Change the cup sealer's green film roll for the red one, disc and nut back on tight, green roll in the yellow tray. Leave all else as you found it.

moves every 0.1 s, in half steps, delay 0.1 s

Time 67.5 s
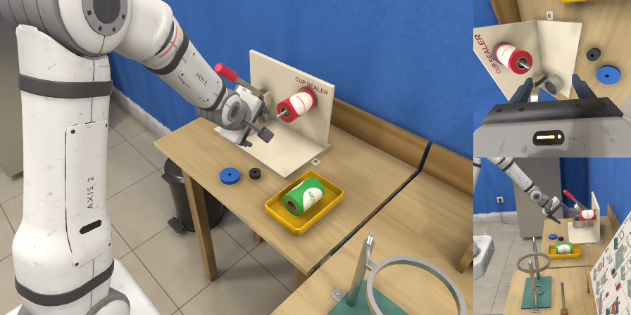C542 R501643431531574559441564451080e455531341

R468522489497550553500
R476518492495542539500
R480516493494538531500
R479518491493542532500
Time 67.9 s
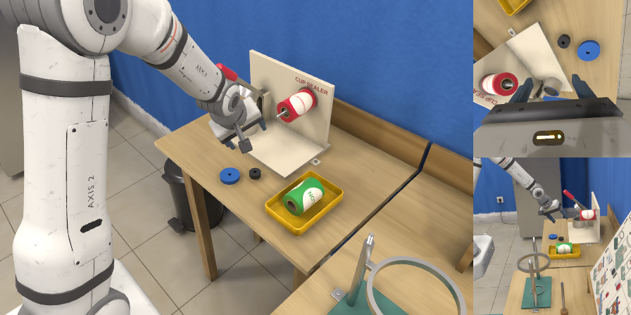C542 R495647428522585548410537476080e455531342

R473524489490556540500
R471528488483568545500
R470532490480574543500
R471534488478576539500
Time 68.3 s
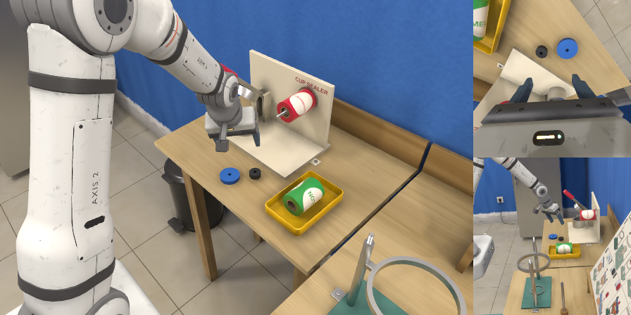C542 R489653426512595530402506521080e455534347

R471536488476576532500
R474540488472574527500
R477548490473566519500
R483552492477550513500
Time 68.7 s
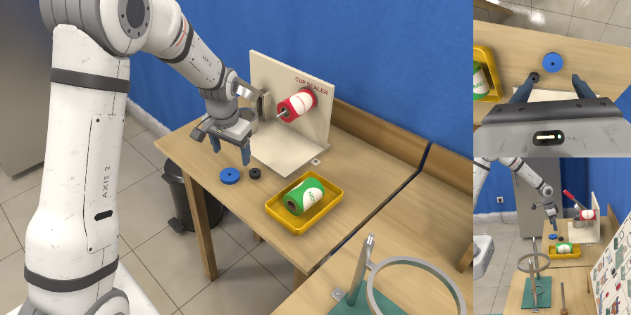C542 R484660424504599510422497563080e457538354

R489548494485526506500
R495536496492510504500
R498520499
R501508498
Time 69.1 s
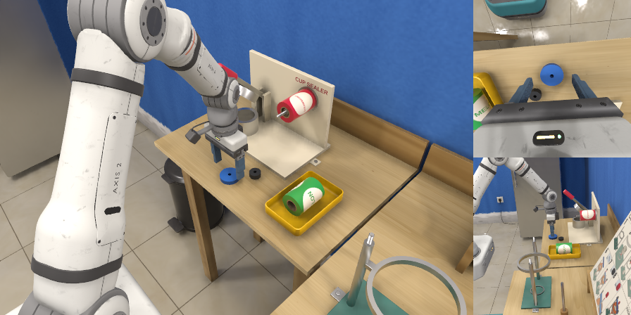C542 R482669423500600500435500576080e459544362

hold
hold
hold
R502510501500500500492
R500520500
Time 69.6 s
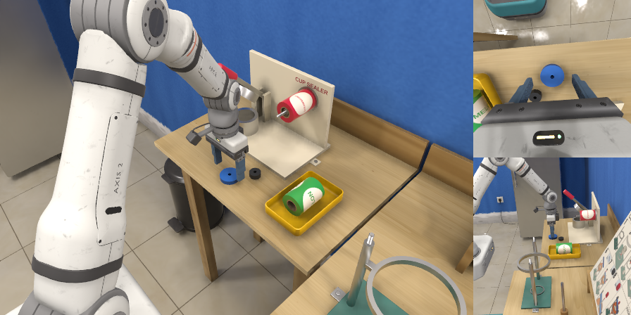C542 R482670423500600500434500575080e459545363

R500526500
R500524500
R500516500
R500508500
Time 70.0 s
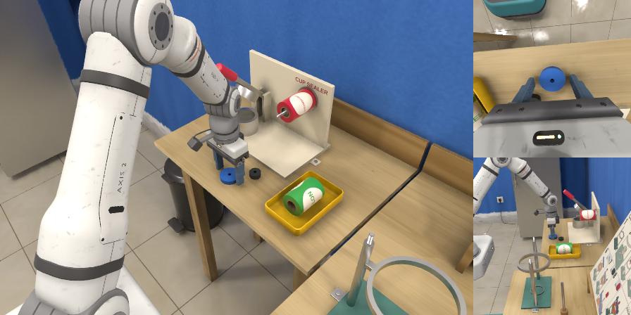C542 R482675423500600500434500575072e460547365

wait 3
R500500500500500500460
R500500500500500500460
R500500500500500500460
hold
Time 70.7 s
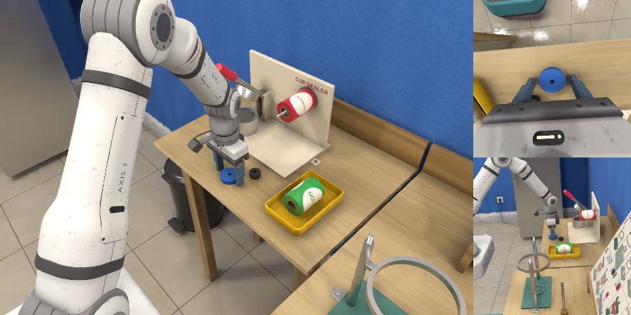C542 R482675423500600500434500575068e460548366

R500498500500500500460
R500500500500500500460
R500500500501500498490
R500500500500500500490
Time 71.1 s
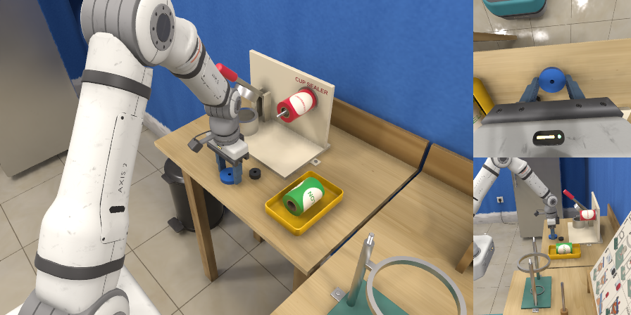C542 R482675423500600500434500575053e460548366

R500492500500500500490
R500480500
R502464501510500497500
R506452505528500493500
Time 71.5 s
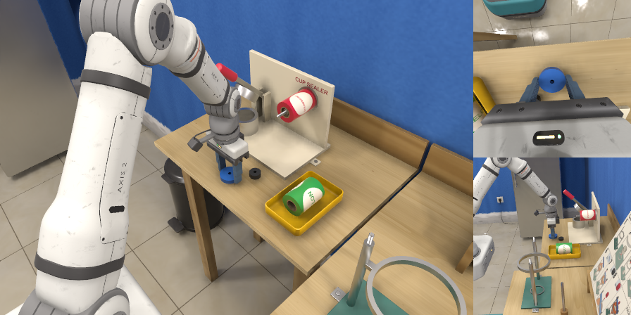C542 R482673423500600500434500575053e459545363

R511450508541502489500
R514452511553502483500
R517454513557502475500
R526454509556504470500
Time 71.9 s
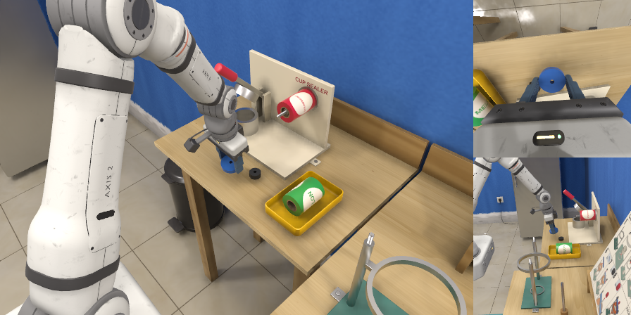C542 R485663425510594531434483573053e456536351

R530454510552504464500
R533456510549506459500
R537454508545508454500
R538454506540508450500
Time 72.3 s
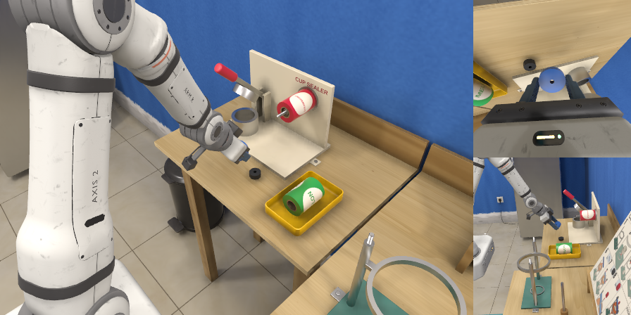C542 R491654427534572561431475568053e453533346

R540456508536510447500
R541458509532512444500
R540460510529514442500
R542462512526516439500
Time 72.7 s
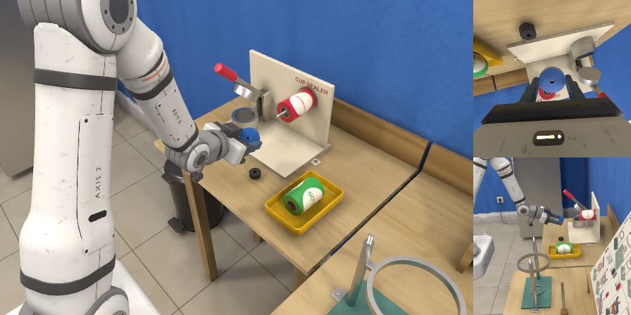C542 R498646428556542571428483567053e453536352

R542468517524516445500
R546476525520516457500
R544484528513512473500
R535492527507506488500
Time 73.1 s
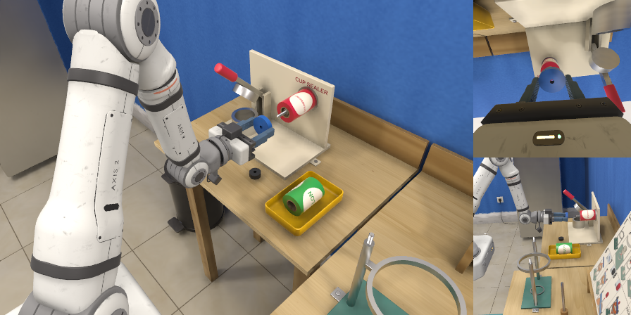C542 R508639432574503567433499574053e457549369

R524498518
hold
R502500501500500500500
hold
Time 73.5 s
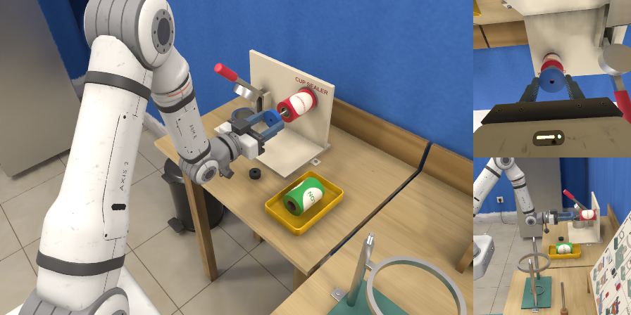C542 R512639435575500566434500575053e459551370

hold
R500500503
R504498505
R507498508
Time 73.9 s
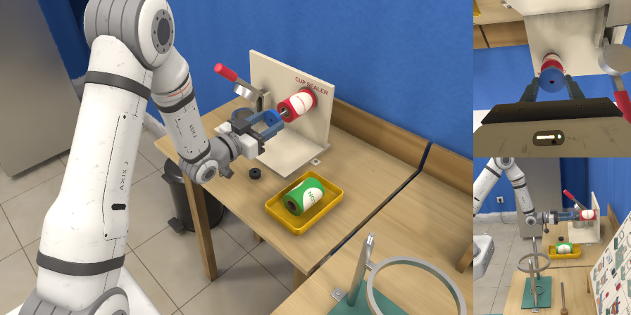C542 R512639436575500566434500575053e459551370

R510498507
R510500507
R510500507
R510500507
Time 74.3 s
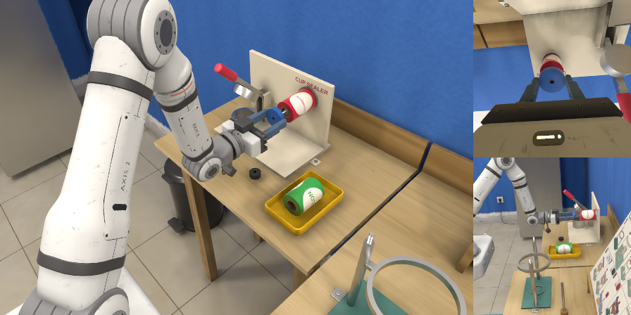C542 R514638437575500566434500575053e460551370

R510500507
R508500509
R508500509
R507498508
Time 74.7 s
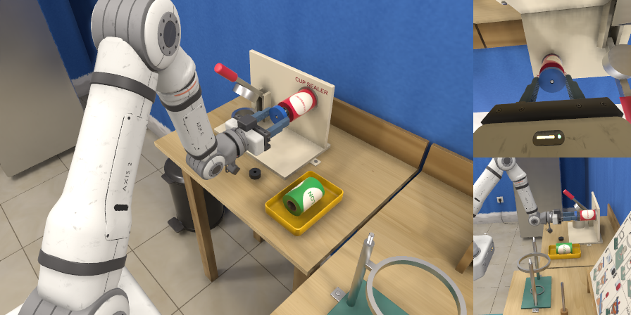C542 R516638439575500566434500575053e461552370

R508498506
R510500507
R510500507
R510500507
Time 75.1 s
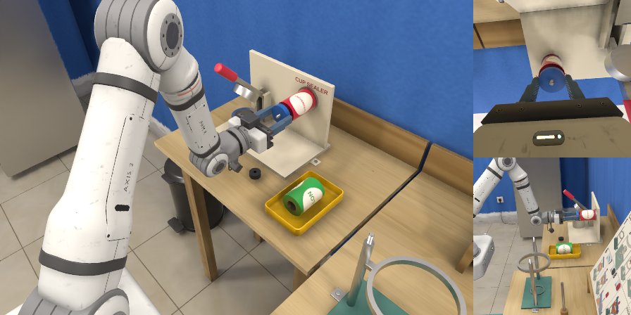C542 R518639441575500566434500575053e462553371

R508498506
R506498505
R505500504
hold
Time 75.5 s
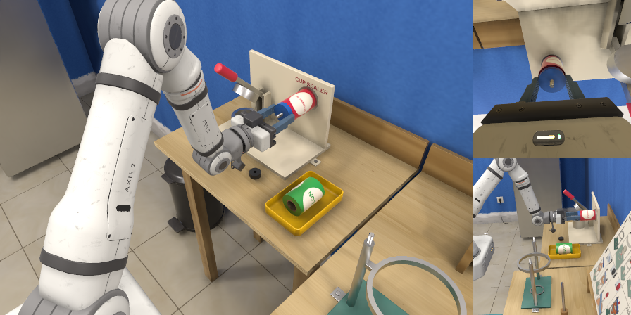C542 R519638442575500566434500575053e463553371

hold
R500500500
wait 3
R500500500500500500510
hold
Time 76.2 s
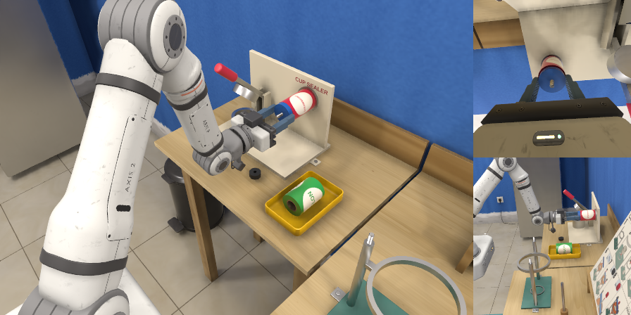C542 R519638442575500566434500575053e463553371

hold
hold
R498498499500500500507
R492498491
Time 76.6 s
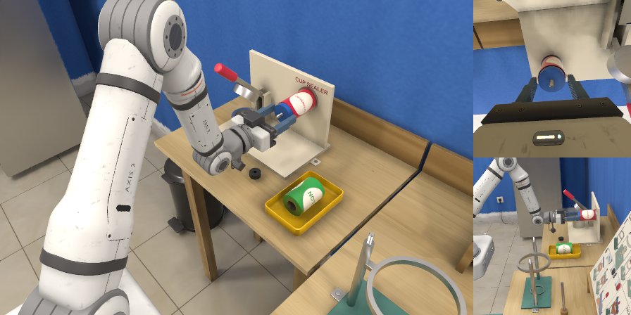C542 R519639442575500566434500575067e463553371

R481502483498498503500
R471508478492494517500
R470514477484488531488
R471518478479486544500
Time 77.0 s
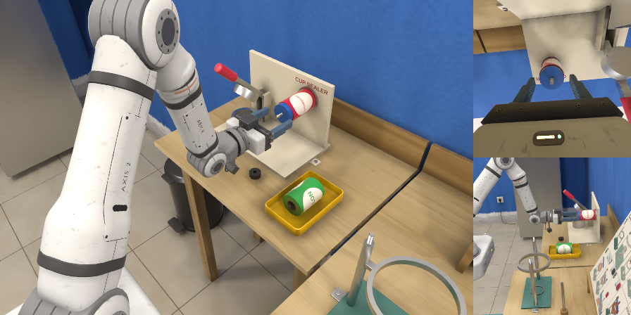C542 R515640439573508568432497573070e461550369

R473524479476486552500
R473526482472488554500
R475528481470488553500
R476532479466490552500
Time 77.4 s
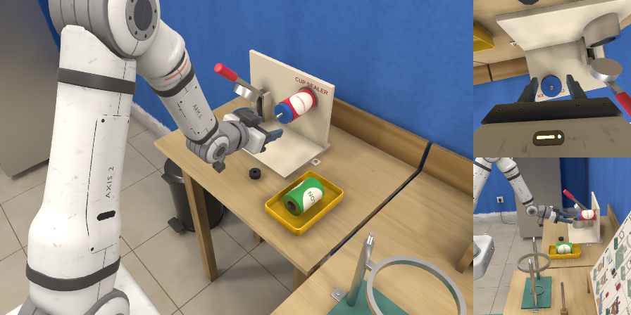C542 R510645434557544569428485568058e458539355

R474534478462492549500
R474534478459494547500
R476534479456494544500
R480534477454496540500
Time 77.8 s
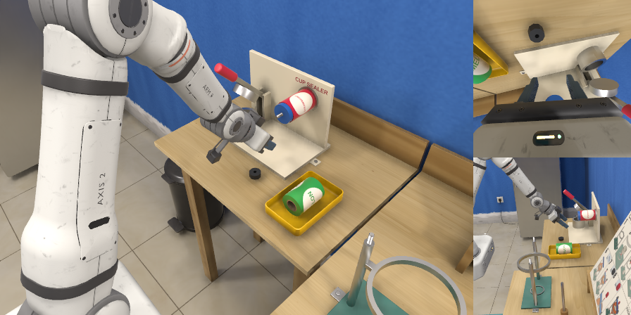C542 R505651430533576555431479570058e458534347

R480534477449496537500
R484534475446498532500
R484534478448498528500
R487536477450498522500
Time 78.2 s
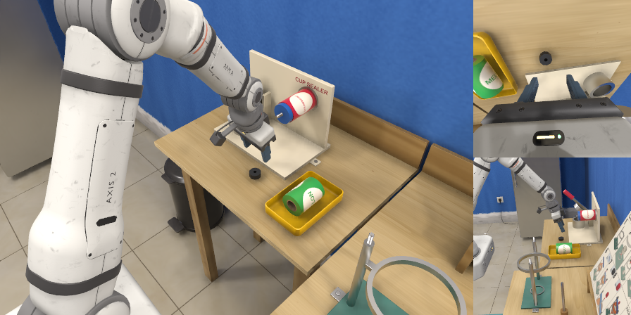C542 R501658425510596525434488574058e462537351

R489536482459500517500
R493536490476500509500
R496532495489500504500
R498520499
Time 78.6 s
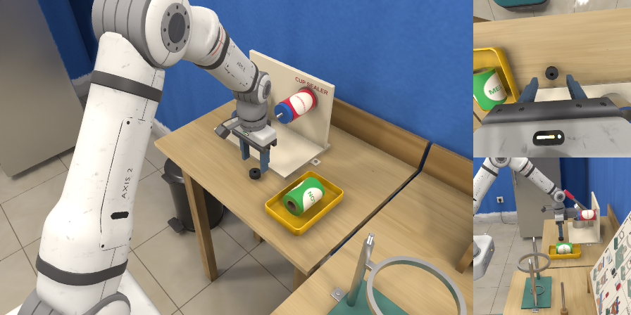C542 R499666422500600501434500575058e466545360

R500508500
hold
R500500500
hold
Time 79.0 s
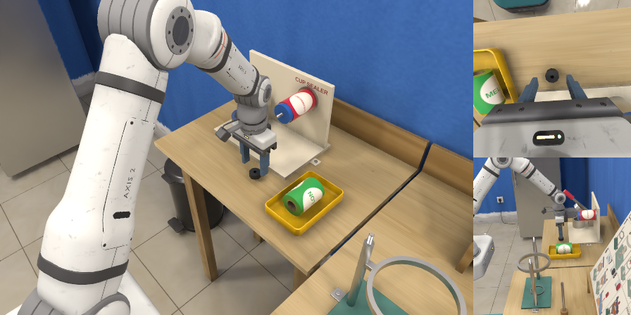C542 R499668422500600500434500575058e467547362

hold
R498510499500500500492
R498524499
R500534500
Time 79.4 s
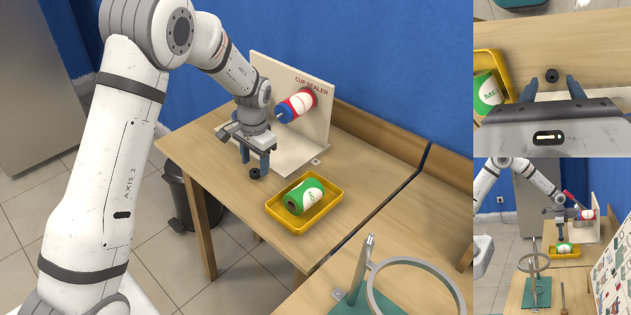C542 R499669422500600500434500575055e467547362

R500534500
R500522500
R498510499
hold
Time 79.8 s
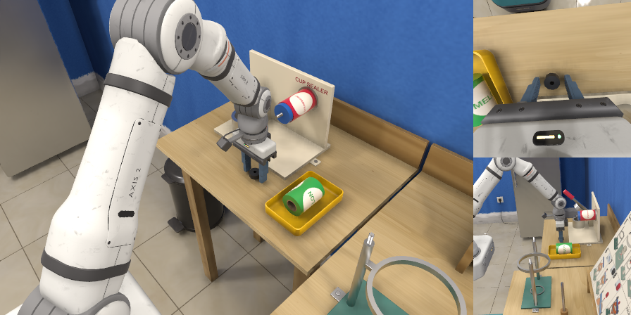C542 R499675422500600500434500575050e469550365

hold
R500500500
hold
R500500500500500500460
R500500500500500500460
R500500500500500500460
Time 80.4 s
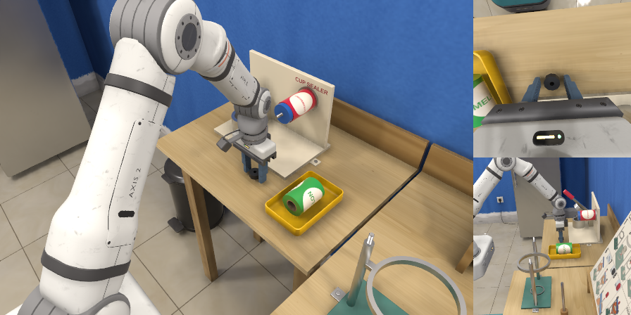C542 R499675422500600500434500575038e469550365

R500500500500500500462
hold
hold
R500496500
R500486500
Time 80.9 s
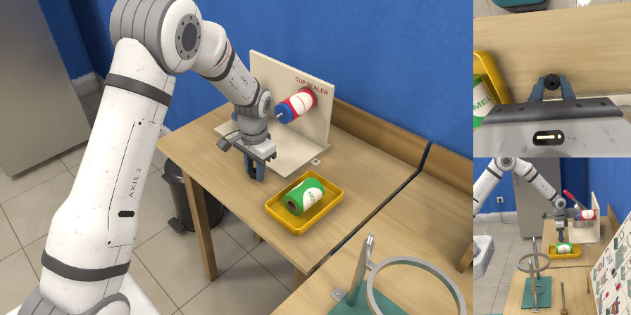C542 R499675422500600500434500575031e469550365

R500474500504498498500
R500464503515490494500
R502458507530482487500
R503460510541476479500
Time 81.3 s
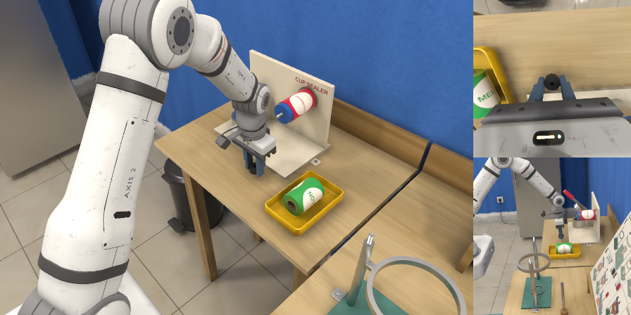C542 R499670423503600507431497572031e467547362

R502464511545470471500
R503464512544468463500
R506464512540470458500
R506468509533474457500
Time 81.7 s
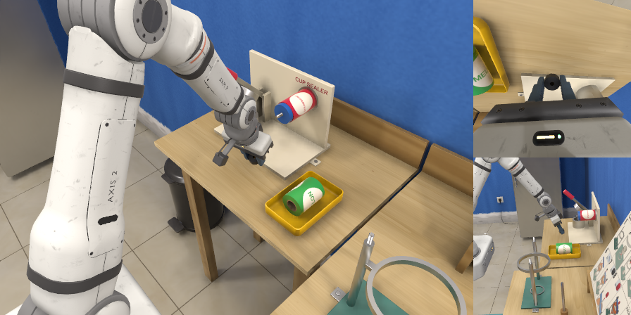C542 R500662425519590539416494554031e462538352

R505470506524478458500
R505472506520482457500
R508468506519482449500
R510464507517480438500
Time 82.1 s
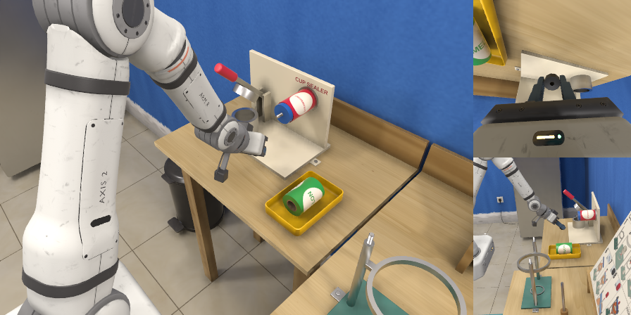C542 R501656427537573558410513541031e458535348

R510462507512482431500
R510460507509486429500
R510460507507492428500
R511462508505496428500
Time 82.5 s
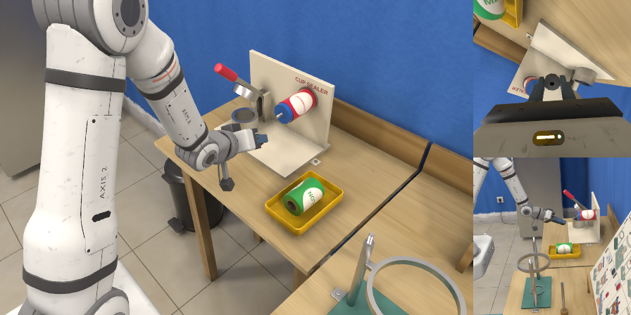C542 R503648428558544569421552533031e456537352

R513464510500500427500
R517464513501504430500
R525470519501508443500
R532480527502508458500
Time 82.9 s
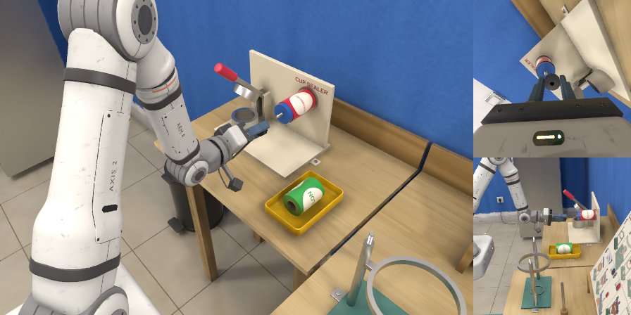C542 R507640431573508568460585533031e456547366

R531490526503506477500
R524496521
R514498511
hold
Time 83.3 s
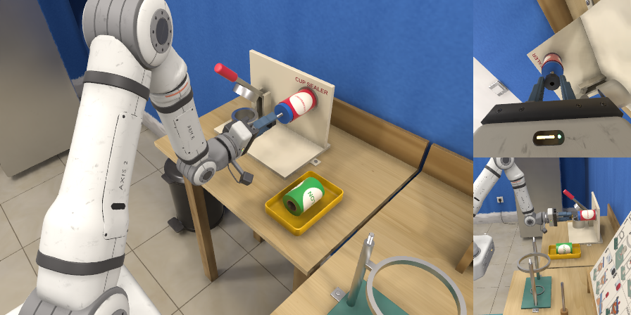C542 R512639435575499566470589535031e458551370

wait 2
R500500503
R504500505
R505500506503500502500
R508500506508500509500
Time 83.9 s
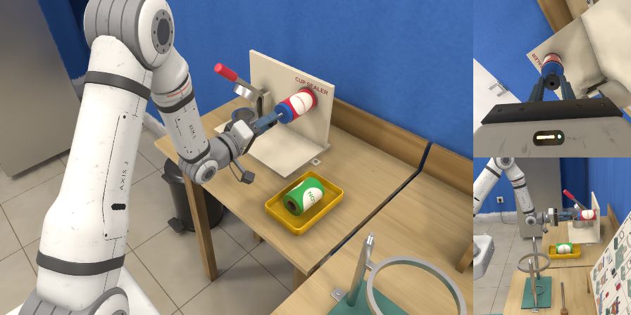C542 R512639436575500566470588535031e459551370

R508500506515500514500
R510500507518500516500
R510500507519500517500
R510500507519500517500
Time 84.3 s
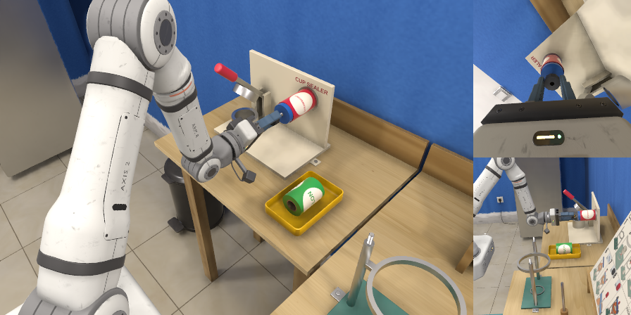C542 R514639437575500566462582543031e460551370

R507498508519500517500
R507498508516500515500
R506500505514498511500
R503500502508498506500
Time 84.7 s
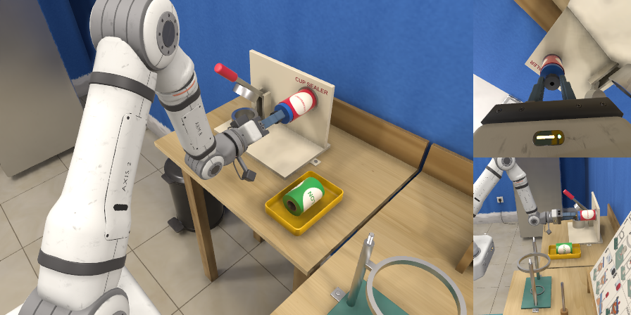C542 R516639439576500566453570554031e461552370

hold
hold
R500500503503500502500
R500500503512500511500
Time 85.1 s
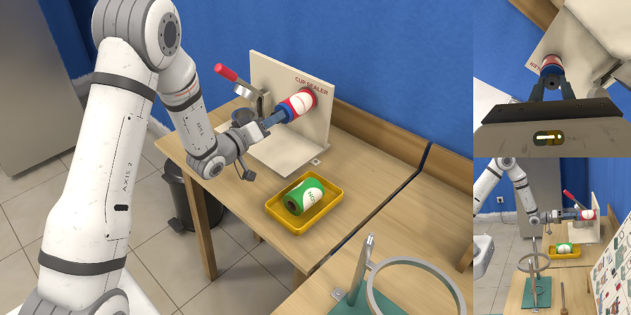C542 R516639439575500566451567556031e461552370

R500500503540500536500
R500500503568500559500
R502500501584500574500
R502500501587500577500
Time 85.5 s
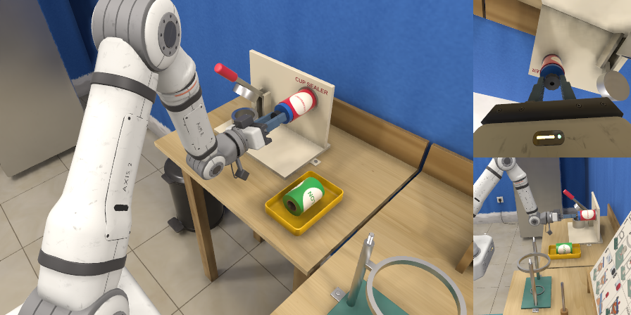C542 R516639439575500566437528572031e461552371

R502500501587500577500
R502500501587500577500
R502500501589500578500
R502500501589500578500
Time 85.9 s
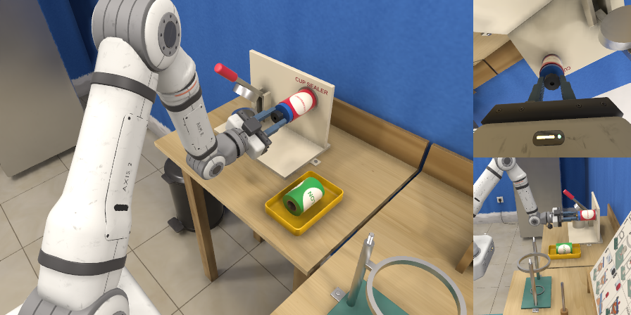C542 R516639439575500566443449565031e461552371

R502500501589498578500
R502500501589498578500
R500500503587500577500
R500500503587500577500
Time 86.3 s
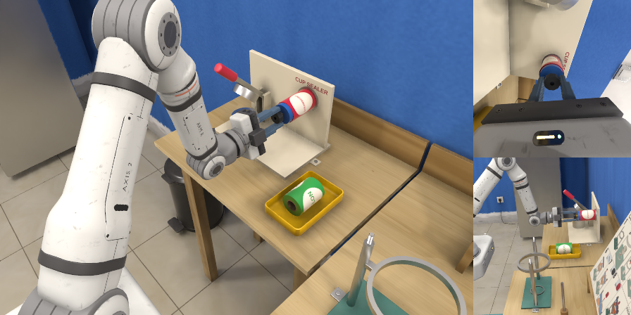C542 R516639439575500566487402514031e461552371

R500500503587498577500
R500500503589498578500
R500500503589500578500
R500500503587500577500
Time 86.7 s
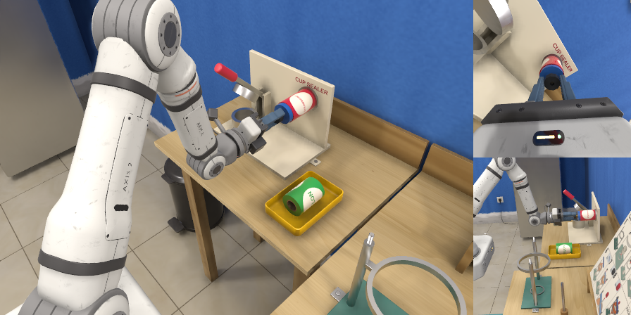C542 R516639439575500566544426449031e461552371

R502500501587498577500
R502500501583498573500
R502500501554500548500
hold
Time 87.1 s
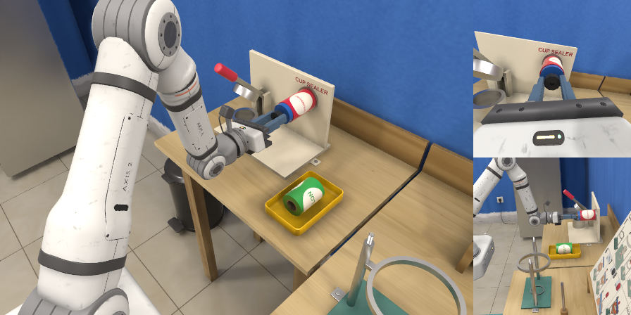C542 R516639439575500566565485426031e461552371

hold
hold
R502500501497500498511
R502500501490500490500
R502500501461500465500
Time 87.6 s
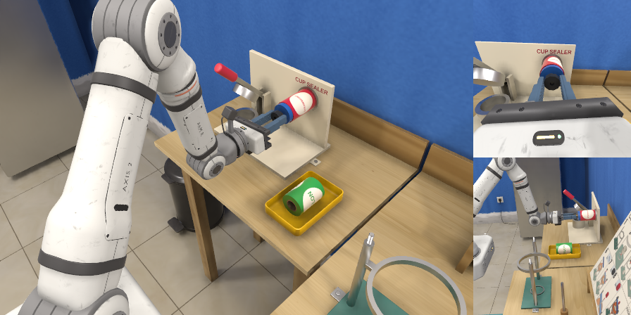C542 R516639439575500566565488425031e461552371

R502500501431500439500
R500500500415500427500
R498498499411500425500
R498498499413500423500
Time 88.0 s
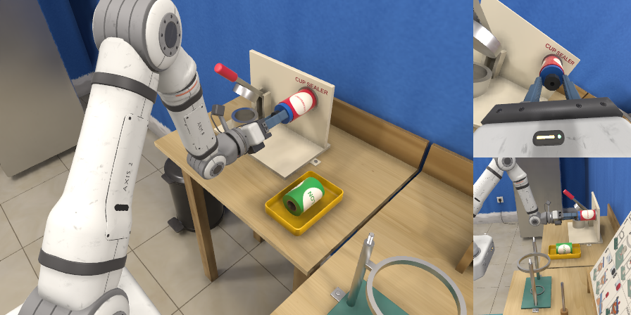C542 R516639439575500566543424451042e461552370

R500500500413498423500
R500500500413500423500
R500500500414500424500
R497500500414500424500
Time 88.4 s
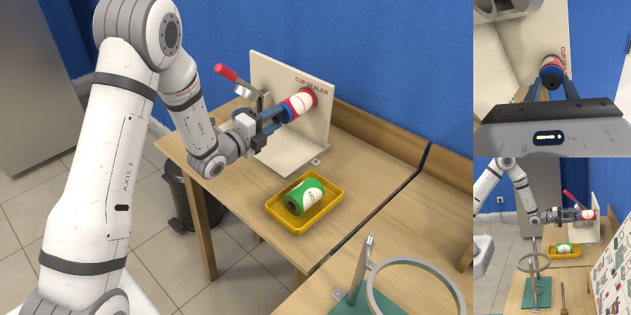C542 R516639439575500566499400501042e461552370

R500500500413500423500
R500500500413500423500
R500500500413500423500
R500500500413500423500
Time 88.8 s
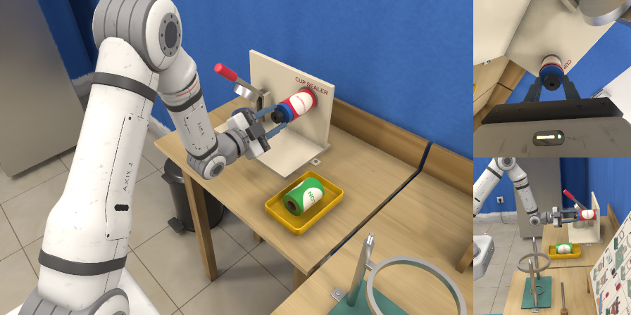C542 R516639439575500566450434556042e461552371

R498498499413500423500
R500498497414500424500
R500500500414500424500
R500500500413502423500
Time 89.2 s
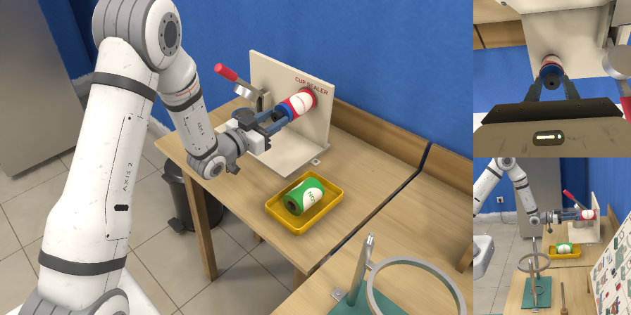C542 R516639439575500566435520573042e461552370

R500500500413502423500
R498498499413500423500
R500500500413500423500
R500500500413500423500
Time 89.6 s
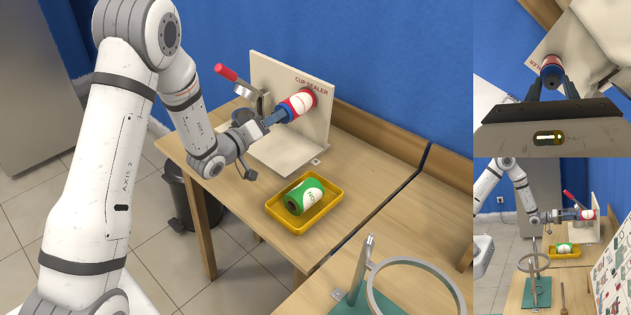C542 R516639439575500566461580545042e461552370

R500500500414500424500
R500498500414500424500
R500500500413500423500
R500500500413500423500
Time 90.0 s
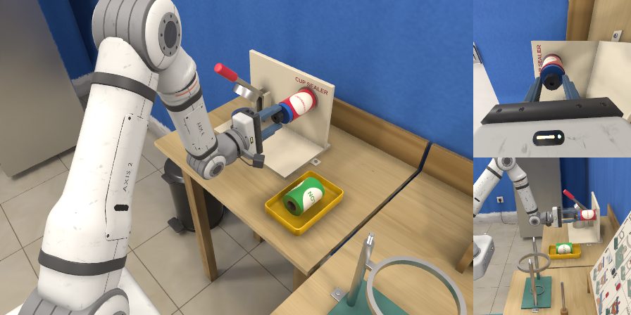C542 R516639439575500566519596479042e461552370

R498500499413500423500
R498498499413500423500
R500498500419500428500
R500500500448500453500
